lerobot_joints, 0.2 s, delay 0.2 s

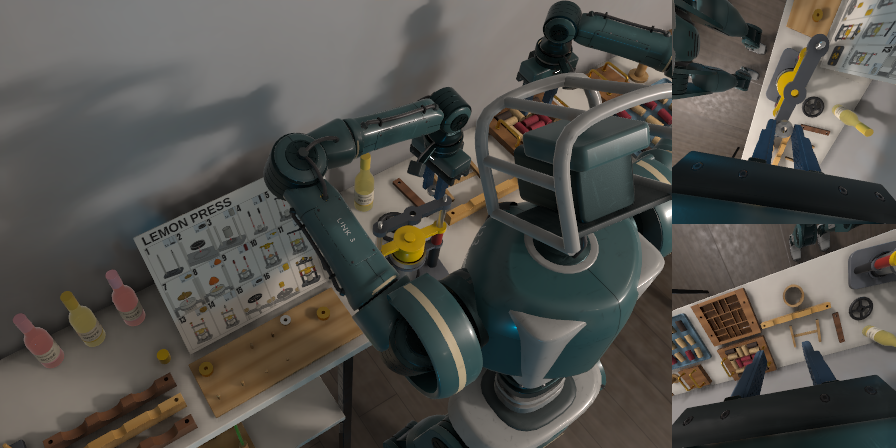R joints 124 72 -114 110 102 -95 41, 401 -361 332, 0 0 -100, 9 100 0, 50. L joints 111 8 -97 104 110 -81 10, 342 -46 319, 0 1 -100, 99 11 0, 23. Torso joints 483. Base. Camera -243 536 1321, 50 -30 -81, -53 -85 -1
{"right_j1.pos": 123.6, "right_j2.pos": 72.4, "right_j3.pos": -114.1, "right_j4.pos": 109.9, "right_j5.pos": 101.8, "right_j6.pos": -94.6, "right_j7.pos": 40.7, "right_grip.pos": 45, "left_j1.pos": 111.2, "left_j2.pos": 7.6, "left_j3.pos": -97.3, "left_j4.pos": 103.8, "left_j5.pos": 109.6, "left_j6.pos": -81.4, "left_j7.pos": 9.6, "left_grip.pos": 21, "t1.pos": 482.7, "forward.pos": 0.0, "left.pos": 0.0, "turn_left.pos": 0.0}

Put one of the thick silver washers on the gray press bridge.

{"right_j1.pos": 123.6, "right_j2.pos": 72.5, "right_j3.pos": -114.0, "right_j4.pos": 109.9, "right_j5.pos": 101.8, "right_j6.pos": -94.6, "right_j7.pos": 40.7, "right_grip.pos": 45, "left_j1.pos": 109.8, "left_j2.pos": 1.5, "left_j3.pos": -97.7, "left_j4.pos": 99.2, "left_j5.pos": 108.5, "left_j6.pos": -80.2, "left_j7.pos": 10.9, "left_grip.pos": 11, "t1.pos": 482.5, "forward.pos": -0.1, "left.pos": 0.1, "turn_left.pos": 0.0}
